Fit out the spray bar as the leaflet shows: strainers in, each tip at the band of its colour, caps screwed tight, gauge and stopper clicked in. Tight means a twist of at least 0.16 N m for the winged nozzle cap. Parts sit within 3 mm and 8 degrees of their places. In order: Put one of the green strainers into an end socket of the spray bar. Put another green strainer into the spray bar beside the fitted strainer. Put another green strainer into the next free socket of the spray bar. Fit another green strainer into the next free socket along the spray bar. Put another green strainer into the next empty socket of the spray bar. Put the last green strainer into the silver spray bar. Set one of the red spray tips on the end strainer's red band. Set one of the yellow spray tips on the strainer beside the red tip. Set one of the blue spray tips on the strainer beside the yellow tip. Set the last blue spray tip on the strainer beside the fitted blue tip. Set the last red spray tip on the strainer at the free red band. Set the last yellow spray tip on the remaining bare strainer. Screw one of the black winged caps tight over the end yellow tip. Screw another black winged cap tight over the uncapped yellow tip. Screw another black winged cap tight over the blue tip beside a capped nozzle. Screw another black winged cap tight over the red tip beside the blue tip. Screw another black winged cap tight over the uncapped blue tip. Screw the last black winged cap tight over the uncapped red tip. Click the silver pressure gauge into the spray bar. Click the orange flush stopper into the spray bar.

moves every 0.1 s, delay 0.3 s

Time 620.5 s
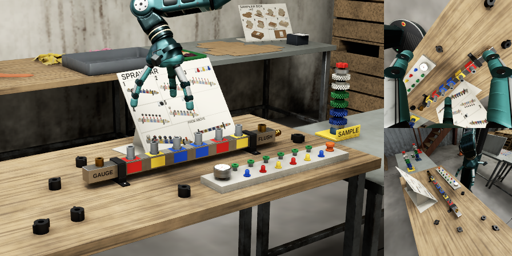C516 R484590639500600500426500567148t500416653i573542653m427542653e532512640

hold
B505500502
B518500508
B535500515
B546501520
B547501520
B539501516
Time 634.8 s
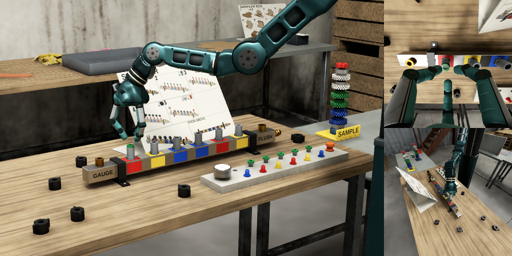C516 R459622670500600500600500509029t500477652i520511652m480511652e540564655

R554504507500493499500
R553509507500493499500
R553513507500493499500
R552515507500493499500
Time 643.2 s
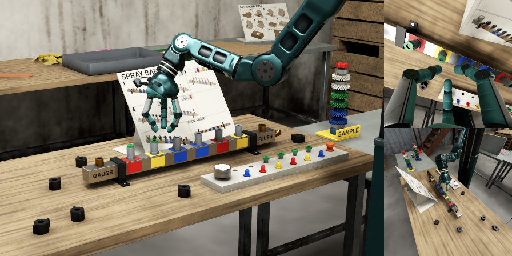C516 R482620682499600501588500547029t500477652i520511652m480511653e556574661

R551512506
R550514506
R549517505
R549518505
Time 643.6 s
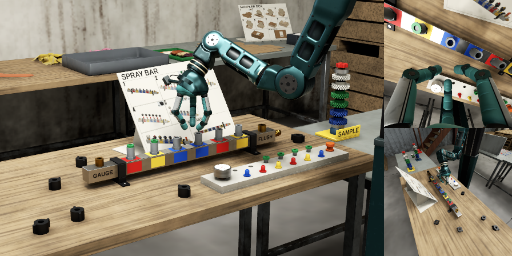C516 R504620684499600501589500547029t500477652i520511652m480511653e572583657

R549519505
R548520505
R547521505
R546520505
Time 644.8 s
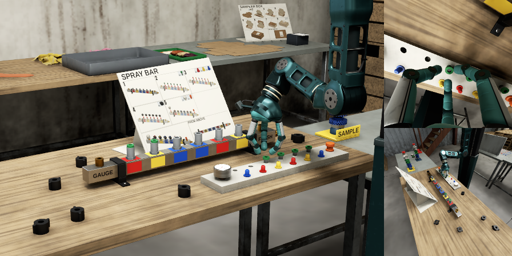C516 R556640688499600500588501547029t500477652i520511652m480511653e599588636

R500500500
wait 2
R500506501
R500512501t500502500i498499500m503498500
R501513500t500504500i496498500m505497500
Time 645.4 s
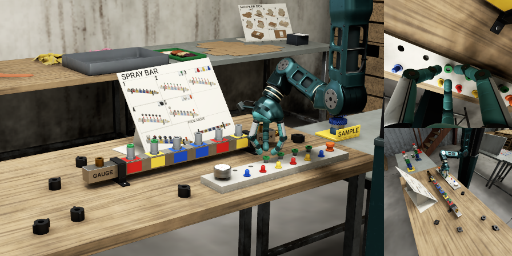C516 R557640688500600500588500547029t500477652i520511652m480511653e600588636

R501511500
R500507500t500504500i496498500m505497500
Rt500504500i496498500
R500501500t500504500
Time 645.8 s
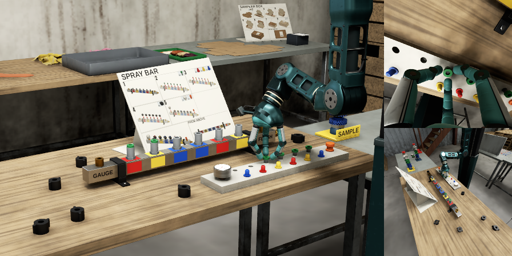C516 R557645688500600500588500547024t500479652i518510652m483510653e600588636

Rt500501500i498499499m503498499
Rt500503498i494497497m508496496
Rt500506496i490494494m512493493
R500499500t500508496i489494494
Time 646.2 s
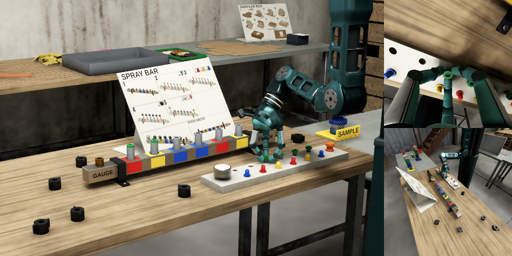C516 R557646688500600500588500547018t500482653i515509653m486508653e600588636

R500494500
R499488500i491495495
R497480500
R493473500
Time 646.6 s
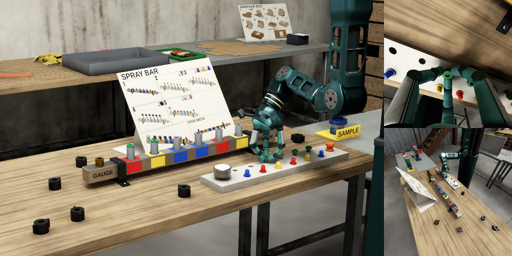C516 R557646688500600500588500547015t500483652i514508652m487507652e600588636

R481469501
R467469502
R455472502499499500500
R450478502
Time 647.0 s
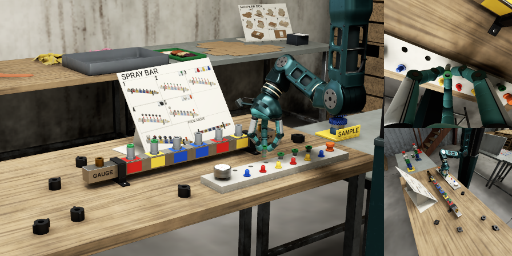C516 R555636688500600501589500547015t500483652i514508652m487507652e599588637

R447483502
R446486502
R445489502
R445492503
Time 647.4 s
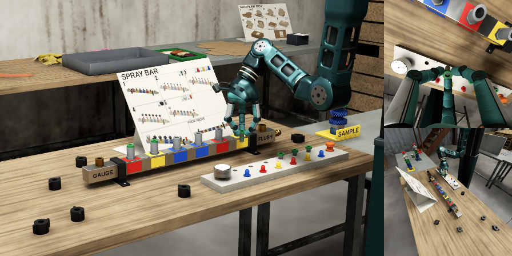C516 R536625690500600500588500547015t500483652i514508652m487507652e592587648

R445495503
R446497502
R451499502
R459501502
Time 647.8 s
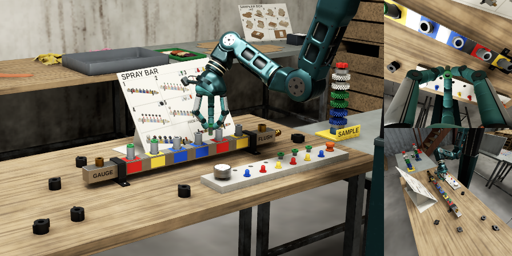C516 R512621691501600500588500547015t500483652i514508652m487507652e578584658

R472502502
R485501501
R493500500
R497500500
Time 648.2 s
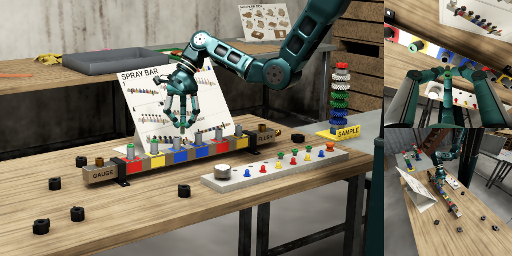C516 R492621692501600500588500547015t500483652i514508652m487507652e563577664

hold
hold
hold
hold
hold
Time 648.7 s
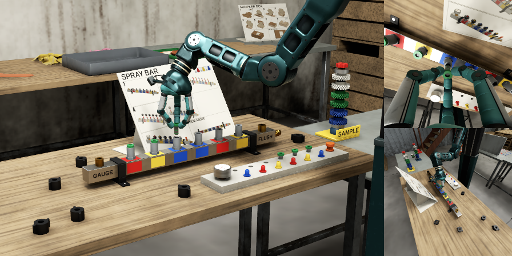C516 R489621692500600500588500547015t500483652i514508652m487507652e559575666

R501503500
R502506500
R501508500i492494496m510493494
R500509500i492494496m510493494
R500512500i492494496m510493494
R500515500t500506498i494496497m507494496
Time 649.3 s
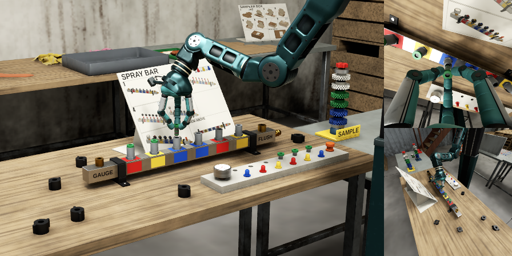C516 R490622692500600500588500547015t500483652i514508652m487507652e560575665

R500514500t500502499i498498499m503498499
R501511500t500499500i501500500m499500500
R501507500t500499500m499501500
R500503500t500498500i502501500m499501500
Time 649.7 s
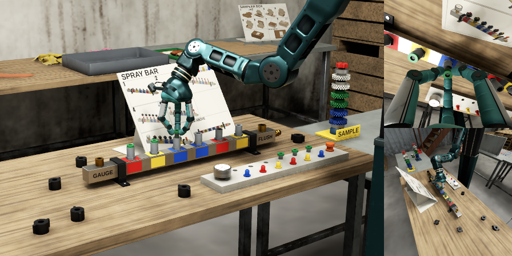C516 R490628692500600500588500547015t500483652i514508652m487507652e560575665

Rt500497500i502501500m498501500
Rt500496500i504502500m497502500
hold
Rt500499500i502501500
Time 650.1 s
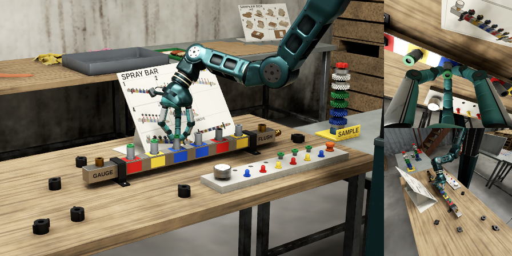C516 R490630692500600500588500547019t500481652i515509652m485509653e561576665

R500499500i501501500m497502500
R500494500i501501500
R501488500500501500500
R506481501500503500500t500499501
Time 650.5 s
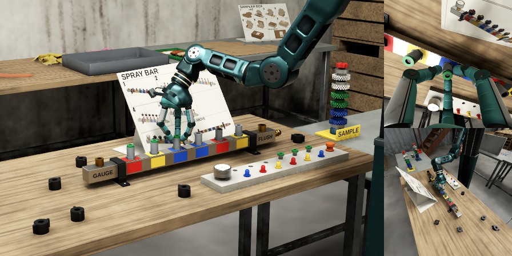C516 R490631692500600500588500547026t500477652i519511652m482510653e561576665

R513477501500506500500
R527477502500509500500
R541482503500511500500
R550491503500512499500
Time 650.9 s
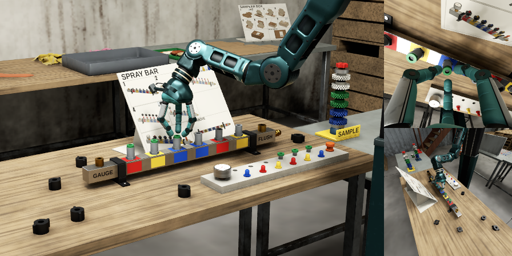C516 R491626693500600500589500546029t500477652i520511652m480511653e561576665

R554500504500512499500
R555507504500512499500
R554512504500513499500
R553517504500513499500
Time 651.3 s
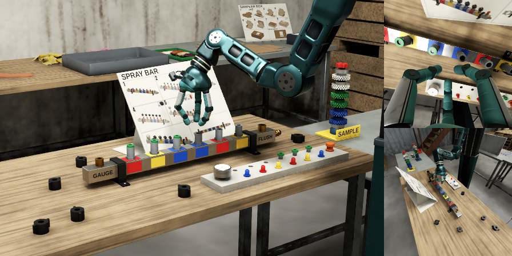C516 R506619693500600500595500532030t500477653i520511652m480512653e572582660

R552519504500513500500
R551521503500512500500
R550522503500512499500
R550523504500513499500
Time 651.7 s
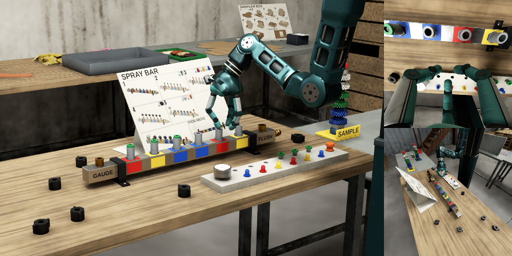C516 R529623695500600500599500513030t500477653i520511652m480512653e589587651

R549523504501513499500
R544520503501511499500
R537516502500509499500
R526510502500506499500
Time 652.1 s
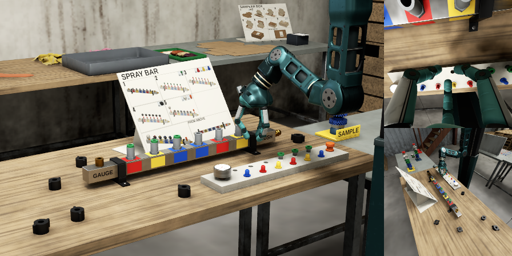C516 R551632696499600499600501494030t500477653i520511652m480512653e599588638

R515506501500503499500
R507503501
R503502501500501500500
hold
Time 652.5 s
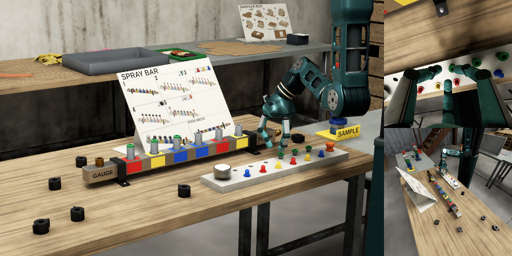C516 R567639696499600500598500481030t500477653i520511652m480512653e600587629

hold
hold
hold
hold
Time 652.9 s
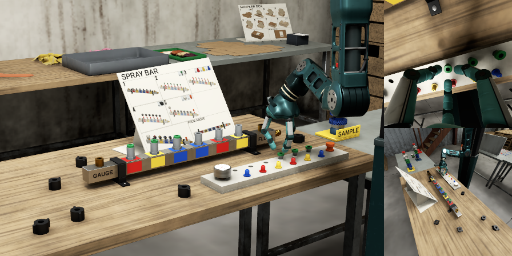C516 R569640697500600500598500479030t500477653i520511652m480512653e600587629

R500506500
R500511500t500504500i498499501m503498500
R500512500t500506500i497498501m505497500
R500511500t500506500i496498501
R500507500t500506500i495497500m505497500
R500503500t500502499i497498499m502499499
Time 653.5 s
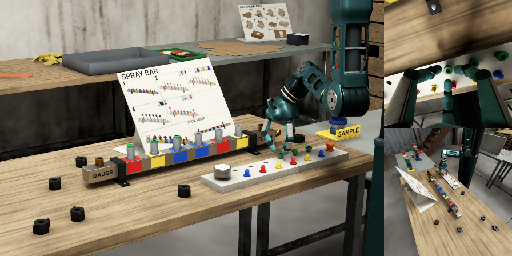C516 R569643697500600500598500479029t500477653i520511652m480511653e600587629

Rt500506498i493496497m507496497
R500501500t500508496i490494494m510494494
Rt500509496i489493494m511493494
hold
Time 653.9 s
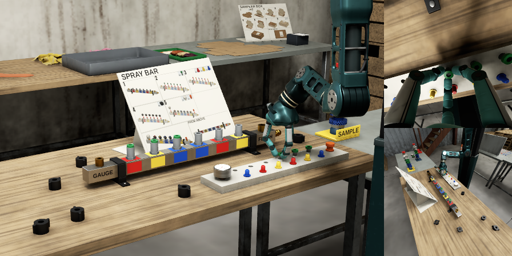C516 R569646697500600500598500479018t500484653i516509653m485509653e600587629

R500499500
R500495500
R500489500
R498481500
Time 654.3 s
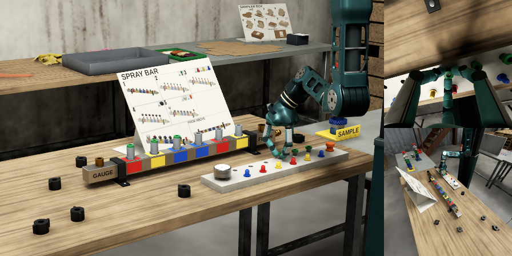C516 R569646697500600500598500479015t500485652i514508652m486508652e600587629

R494474500
R483470502
R471469503
R460473504
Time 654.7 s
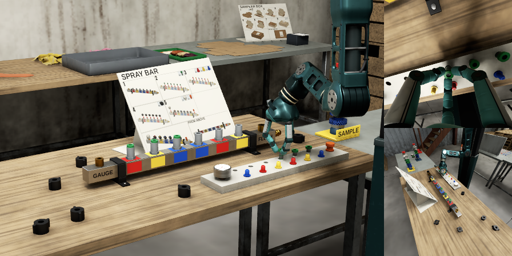C516 R569641697500600500598500479015t500485652i514508652m486508652e600587629

R453477505500500500500
R449482505
R447485505
R447489505
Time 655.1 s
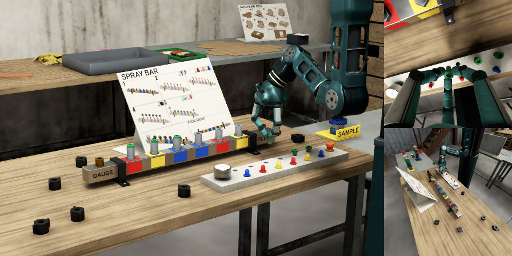C516 R558629698500600500598500479015t500485652i514508652m486508652e600588635

R447491505
R448494504
R448496504
R454499504
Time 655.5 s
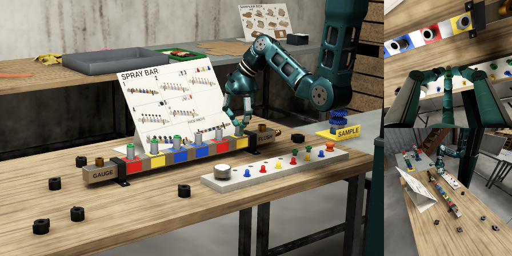C516 R536622701501600500598499479015t500485652i514508652m486508652e591587649

R462501504
R475502503
R486501501
R494500500
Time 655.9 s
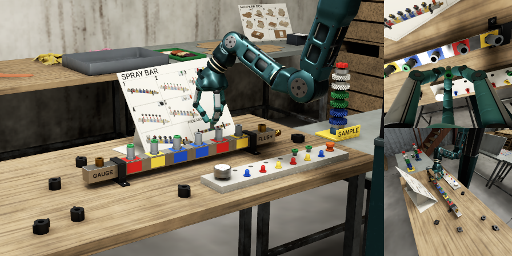C516 R514621703501600500598499479015t500485652i514508652m486508652e578584658

hold
R499500500
hold
hold
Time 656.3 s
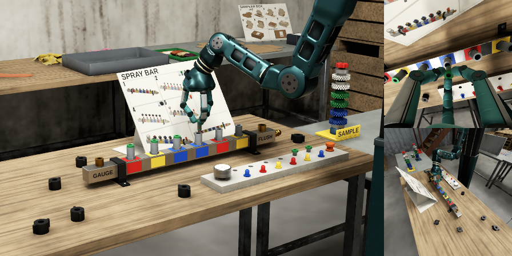C516 R506621704500600500598500479015t500485652i514508652m486508652e573582661

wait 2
R500502500
R499505501
R499507500
R499509500
